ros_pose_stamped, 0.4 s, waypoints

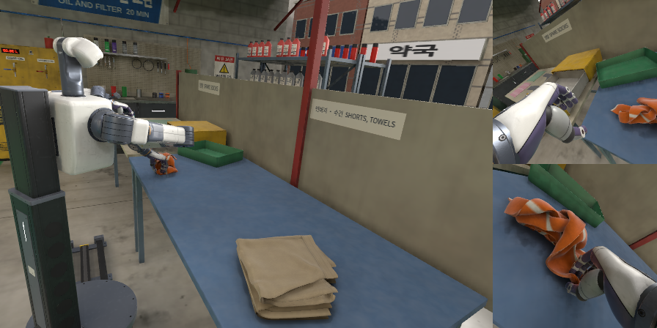R 516 56 17, 10 -3 -99, 94 -34 11, 14, tips 15 30 125, 21 60 125, 4 59 125, -13 59 122, -28 59 109. L 529 321 262, 31 -18 -93, -93 -25 -26, 50, tips 15 -14 124, 21 -79 125, 4 -79 126, -13 -80 121, -28 -82 109. Base. Camera -559 -1101 580, 83 46 -30, 51 -86 8
right_pose: {position: {x: 0.5159, y: 0.0557, z: 0.0174}, orientation: {x: 0.817, y: 0.574, z: 0.032, w: 0.043}}
right_gripper: {position: 0.0143}
right_thumb: {thumb_x: 0.0152, thumb_y: 0.0300, thumb_z: 0.1245}
right_index: {index_x: 0.0212, index_y: 0.0596, index_z: 0.1251}
right_middle: {middle_x: 0.0040, middle_y: 0.0590, middle_z: 0.1248}
right_ring: {ring_x: -0.0126, ring_y: 0.0585, ring_z: 0.1218}
right_little: {little_x: -0.0275, little_y: 0.0589, little_z: 0.1093}
left_pose: {position: {x: 0.5293, y: 0.3213, z: 0.2621}, orientation: {x: -0.769, y: 0.614, z: -0.180, w: 0.024}}
left_gripper: {position: 0.0499}
left_thumb: {thumb_x: 0.0151, thumb_y: -0.0144, thumb_z: 0.1244}
left_index: {index_x: 0.0206, index_y: -0.0792, index_z: 0.1253}
left_middle: {middle_x: 0.0036, middle_y: -0.0793, middle_z: 0.1257}
left_ring: {ring_x: -0.0128, ring_y: -0.0799, ring_z: 0.1211}
left_little: {little_x: -0.0276, little_y: -0.0821, little_z: 0.1088}
base: {forward: 0.0000, left: 0.0000, turn_left: 0.000}

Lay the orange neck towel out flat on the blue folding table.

right_pose: {position: {x: 0.5215, y: 0.0537, z: 0.0155}, orientation: {x: 0.817, y: 0.575, z: 0.032, w: 0.042}}
right_gripper: {position: 0.0000}
right_thumb: {thumb_x: 0.0152, thumb_y: 0.0386, thumb_z: 0.1241}
right_index: {index_x: 0.0212, index_y: 0.0529, index_z: 0.1256}
right_middle: {middle_x: 0.0041, middle_y: 0.0519, middle_z: 0.1253}
right_ring: {ring_x: -0.0126, ring_y: 0.0499, ring_z: 0.1218}
right_little: {little_x: -0.0277, little_y: 0.0507, little_z: 0.1093}
left_pose: {position: {x: 0.5296, y: 0.3210, z: 0.2619}, orientation: {x: -0.769, y: 0.614, z: -0.180, w: 0.024}}
left_gripper: {position: 0.0502}
left_thumb: {thumb_x: 0.0153, thumb_y: -0.0147, thumb_z: 0.1244}
left_index: {index_x: 0.0206, index_y: -0.0794, index_z: 0.1260}
left_middle: {middle_x: 0.0036, middle_y: -0.0793, middle_z: 0.1256}
left_ring: {ring_x: -0.0128, ring_y: -0.0801, ring_z: 0.1212}
left_little: {little_x: -0.0275, little_y: -0.0822, little_z: 0.1087}
base: {forward: -0.0001, left: -0.0001, turn_left: 0.000}
